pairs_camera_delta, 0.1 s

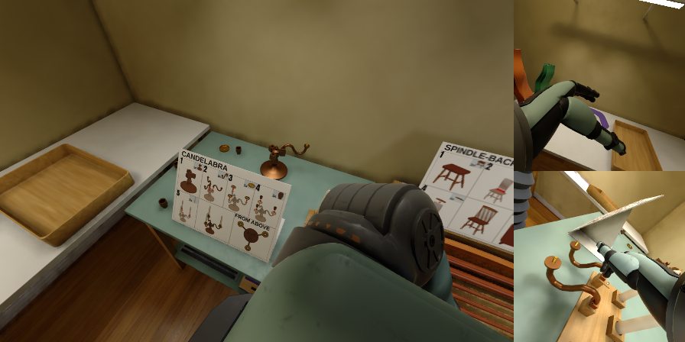R 276 230 679, -18 73 66, -89 -41 21, 0, tips 54 80 67, 19 67 88, 4 70 94. L -506 62 79, -22 -33 92, 97 -1 23, 81, tips 13 10 103, 18 -89 104, 3 -89 105. Base. Head -54 45. Camera 730, 2 -69 -72

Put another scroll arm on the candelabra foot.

R: position x=+0 y=+4 z=+4 thumb thumb_x=+1 thumb_y=+1 thumb_z=+0 index index_x=+0 index_y=+1 index_z=+0 middle middle_x=+0 middle_y=+0 middle_z=+0 | base forward=+0 left=+0 turn_left=+0.0
